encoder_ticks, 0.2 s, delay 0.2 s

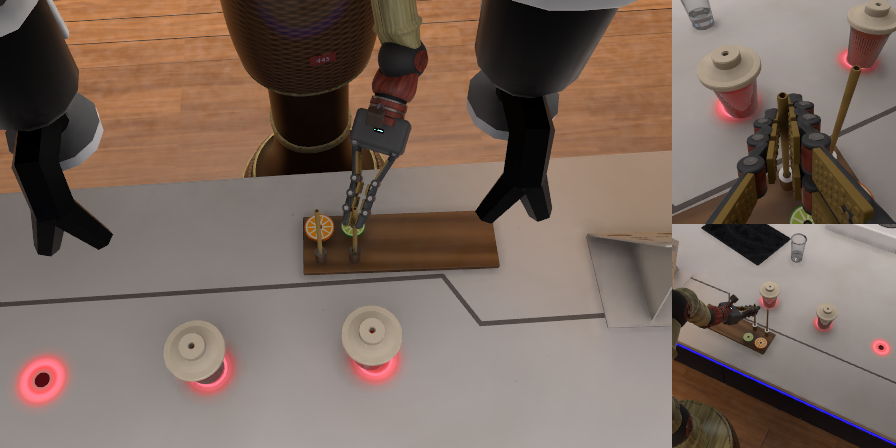R joints -10 -3 80 75 -115 42 -29, 665 -61 1098, 69 -50 -52, -59 -81 -1, 6. Torso joints 426. Camera 1152 -216 2049, -45 11 -89, 27 96 -2
1938,2010,2959,2905,736,2526,1716,6,426

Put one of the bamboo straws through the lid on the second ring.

1939,1971,2927,2947,764,2514,1678,0,426
